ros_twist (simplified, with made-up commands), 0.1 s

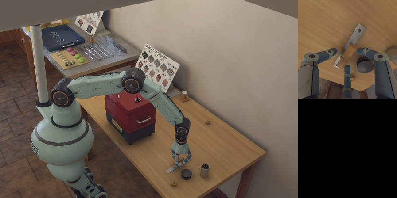R 414 -444 45, 0 0 -100, 2 -100 0, 58, tips 0 -37 146, 32 18 147, -32 19 147. Base. Camera -435 -1283 1301, 49 65 -58, 81 -59 2

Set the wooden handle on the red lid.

twist: {linear: {x: 0.000, y: 0.000, z: 0.000}, angular: {x: 0.00, y: 0.00, z: 0.00}}
gripper: {position: 0.055}
thumb: {thumb_x: 0.000, thumb_y: 0.050, thumb_z: 0.005}
index: {index_x: -0.046, index_y: -0.026, index_z: 0.000}
middle: {middle_x: 0.047, middle_y: -0.026, middle_z: 0.000}
cmd_vel: {linear: {x: 0.000, y: 0.000}, angular: {z: 0.00}}
